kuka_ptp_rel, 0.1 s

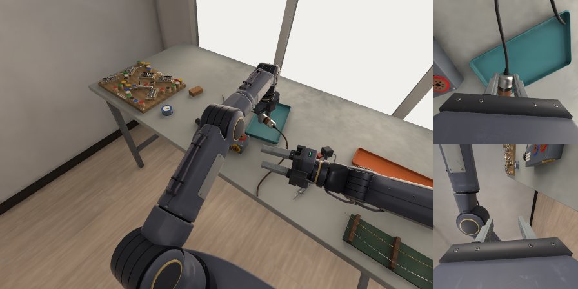R joints 13 39 33 112 69 43 133, 419 85 202, 0 99 -15, 1 -15 -99, 55. L joints -6 72 -13 21 -4 78 64, 730 179 68, 16 -7 -98, 87 -46 17, 30. Torso joints 444. Camera 43 37 656, 58 32 -75, 47 -88 0

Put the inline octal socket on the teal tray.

L: PTP_REL {A1 0.12, A2 0.16, A3 0.01, A4 0.62, A5 0.01, A6 -0.80, A7 -0.03}
L: GRIP(0.0)
